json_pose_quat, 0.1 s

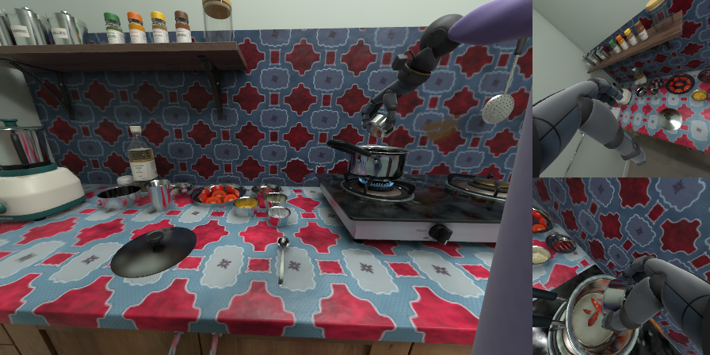R 398 -657 284, 4 5 -100, 83 -55 1, 58, tips 17 2 106, 26 76 106, 7 76 106. L 440 -68 652, 5 0 -100, -100 0 -5, 83, tips 17 11 104, 26 -92 107, 7 -92 107. Camera 226 -66 291, 70 -65 -30, -68 -73 0
{"right": {"position": [0.398, -0.657, 0.284], "rotation": [0.010, -0.880, -0.473, -0.029], "gripper": 0.058, "thumb": [0.017, 0.002, 0.106], "index": [0.026, 0.076, 0.106], "middle": [0.007, 0.076, 0.106]}, "left": {"position": [0.440, -0.068, 0.652], "rotation": [0.020, -0.707, 0.707, -0.018], "gripper": 0.083, "thumb": [0.017, 0.011, 0.104], "index": [0.026, -0.092, 0.107], "middle": [0.007, -0.092, 0.107]}}

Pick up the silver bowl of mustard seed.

{"right": {"position": [0.399, -0.657, 0.284], "rotation": [0.027, -0.885, -0.460, -0.062], "gripper": 0.042, "thumb": [0.015, 0.020, 0.105], "index": [0.026, 0.063, 0.104], "middle": [0.007, 0.069, 0.105]}}
